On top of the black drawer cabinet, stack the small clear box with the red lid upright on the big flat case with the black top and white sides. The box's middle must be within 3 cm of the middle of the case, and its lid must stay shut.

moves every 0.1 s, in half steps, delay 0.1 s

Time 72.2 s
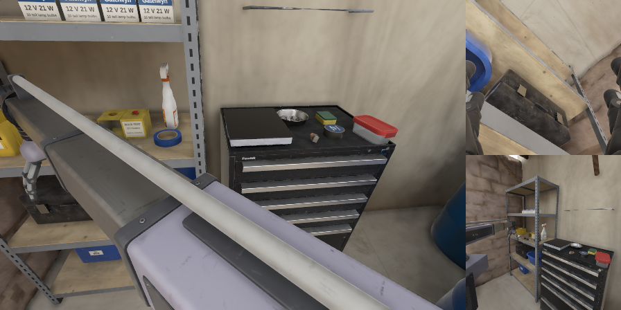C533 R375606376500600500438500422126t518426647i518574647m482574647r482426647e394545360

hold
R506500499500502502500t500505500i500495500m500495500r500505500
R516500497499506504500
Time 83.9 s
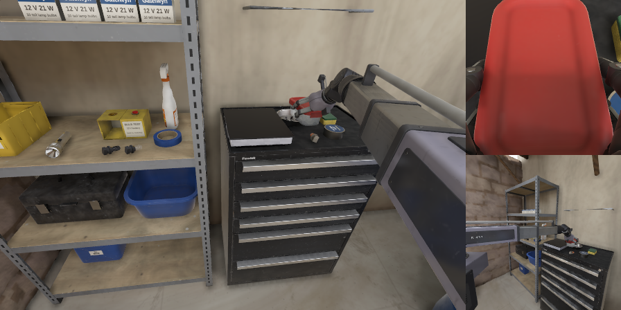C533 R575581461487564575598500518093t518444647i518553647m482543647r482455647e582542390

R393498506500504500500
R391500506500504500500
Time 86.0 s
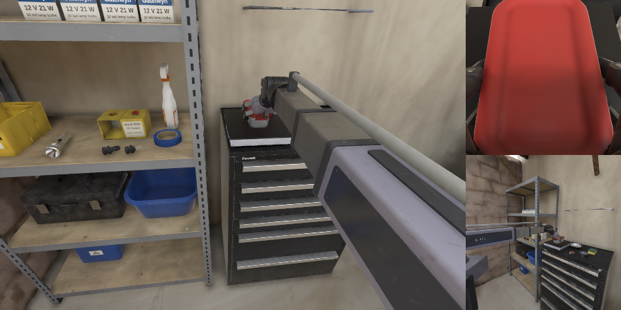C533 R528586463491564576599500512093t518444647i518553647m482543647r482455647e536547392

hold
R500502500t500508500i500487500m500491499r500510499
R500502498500502500500t500502500i500497500m500498500r500502500
Rt500499500i500501500m500501500r500499500
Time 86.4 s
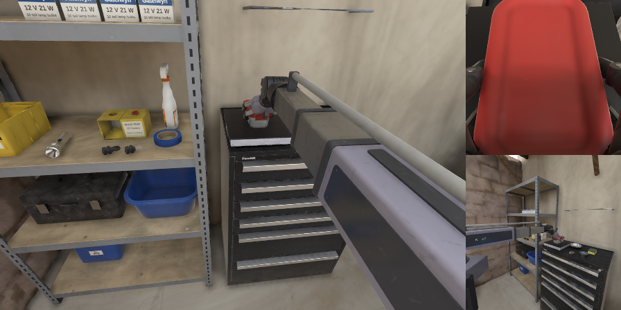C533 R528586463491564576599500512093t518444647i518553647m482543647r482455647e536547392

R500502500500500500500t500498500i500501500m500501500r500499500
Rt500498500i500502500m500502500r500498500
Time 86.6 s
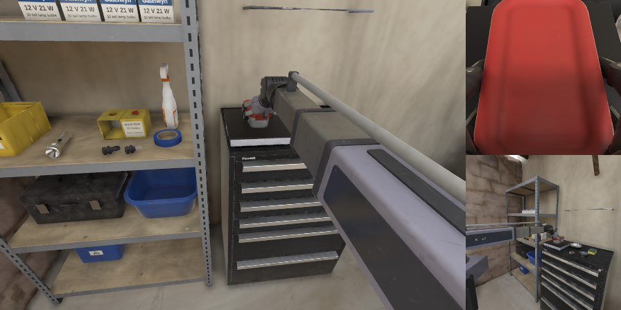C533 R528586463492564576599500511095t518443647i518554646m482544647r482454647e535547391

R500500500t500498500i500502500m500502500r500498500
R500500498t500495500i500507500m500510500r500490500
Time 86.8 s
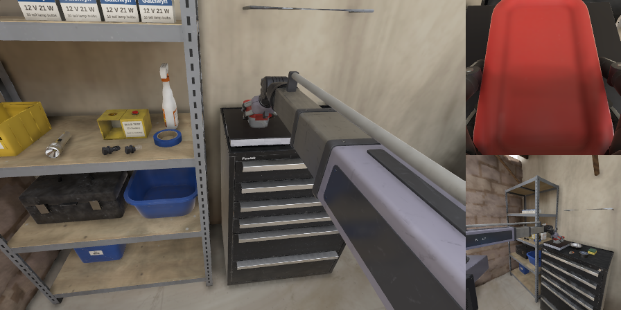C533 R528586463491564576599500511098t518442647i518555647m482545647r482453647e536547392

R501500494t500492500i500511500m500517500r500484500
R502500487t500490500i500513500m500519500r500482500
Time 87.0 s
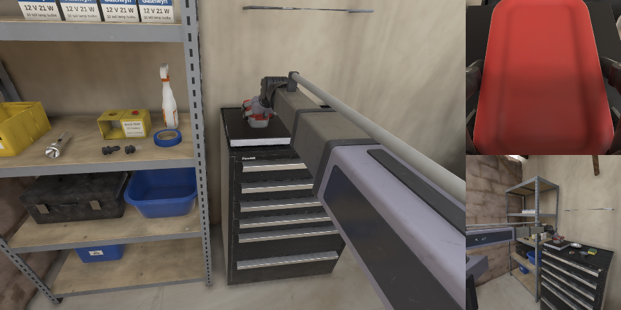C533 R528586463491564576599500511102t518440647i518557647m482548647r482451647e536547391

R503498481t500495500i500508500
R505496464502500500500t500499500i500502500
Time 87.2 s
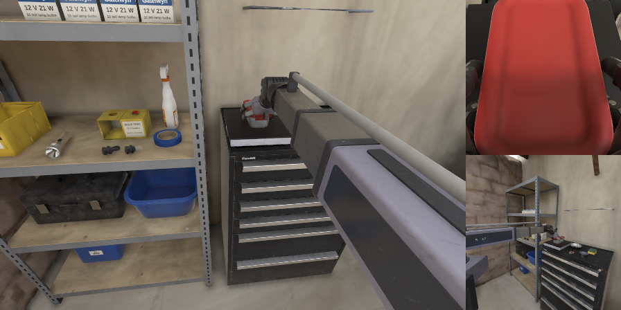C533 R528586462491564576599500511117t519433647i518566647m482560647r482439647e536547390

R508494446504500501500t500502500i500498500
R509492427504500501500
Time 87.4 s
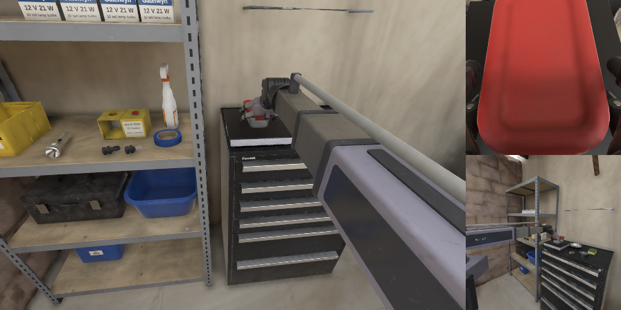C533 R528586458491564577599500511122t519432647i518569647m482566647r482434647e536547386

R510492415506500501500
R511492408506500501500
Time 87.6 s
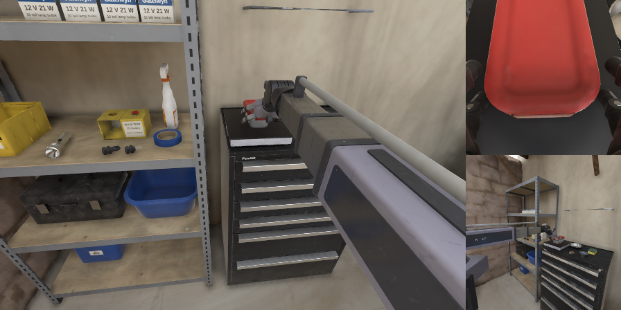C533 R529585451491562578599500511118t519433647i518567647m482566647r482433647e537547378

R512492412506500501500
R512492422
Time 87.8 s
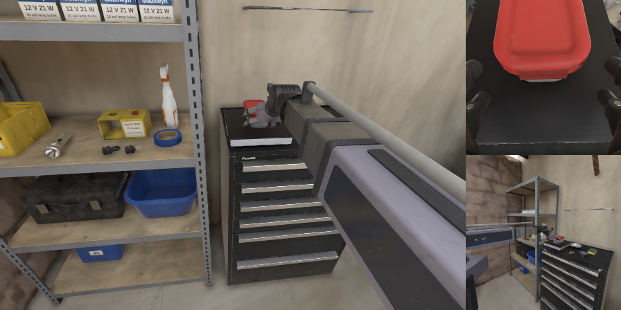C533 R530584440491560579599500511118t519433647i518567647m482566647r482433647e539547367

R509494431504500499500
R505496452504500499500
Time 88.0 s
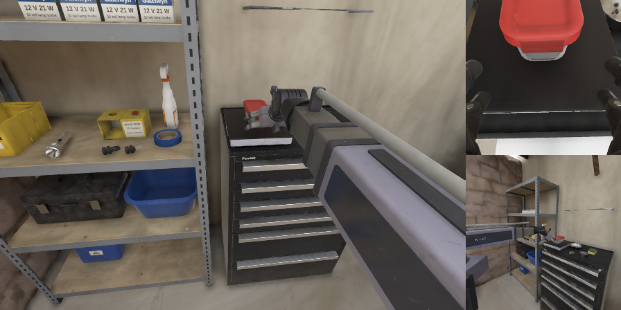C533 R532583431491559580599500511118t519433647i518567647m482566647r482433647e540547357

R503498471
R502500487
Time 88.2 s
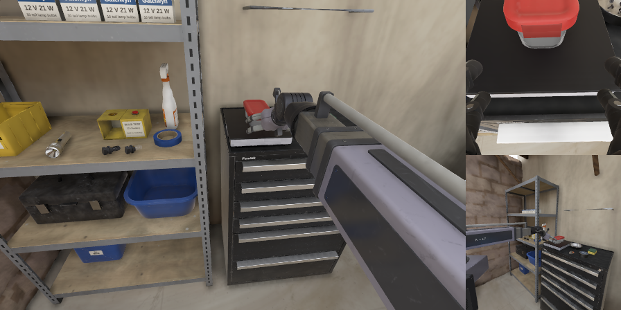C533 R532582426491558581599500511118t519433647i518567647m482566647r482433647e540547351

hold
hold
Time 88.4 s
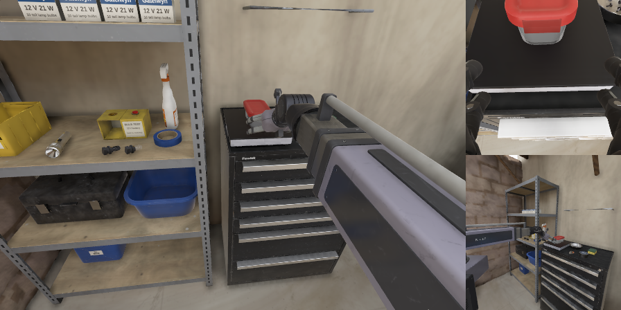C533 R532582424491558581599500511118t519433647i518567647m482566647r482433647e540547349

hold
hold
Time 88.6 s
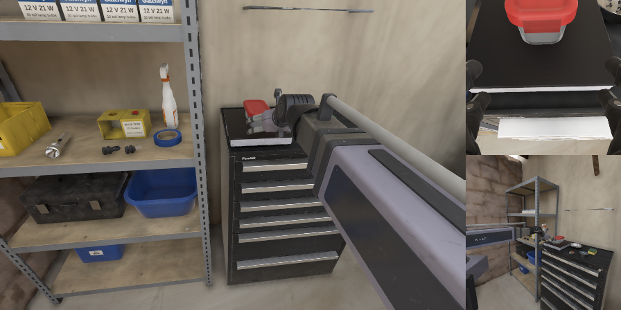C533 R532582424491558581599500511118t519433647i518567647m482566647r482433647e540547349

hold
hold
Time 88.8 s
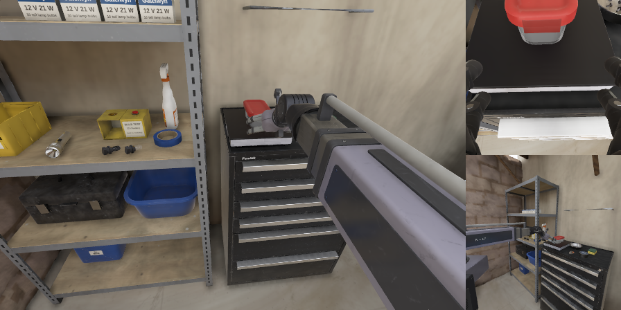C533 R532582424491558581599500511118t519433647i518567647m482566647r482433647e540547349

hold
hold
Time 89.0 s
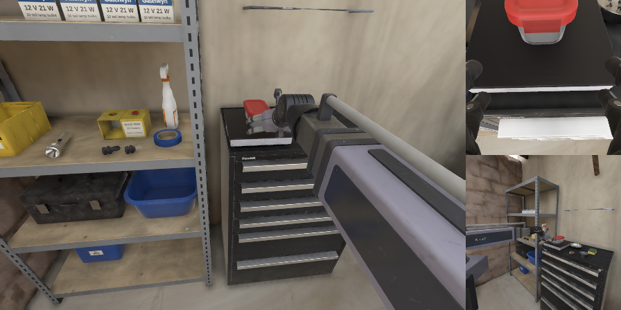C533 R532582424491558581599500511118t519433647i518567647m482566647r482433647e540547349

hold
hold
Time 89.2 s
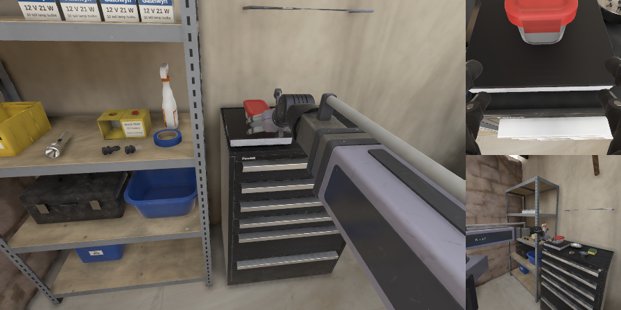C533 R532582424491558581599500511118t519433647i518567647m482566647r482433647e540547349

done
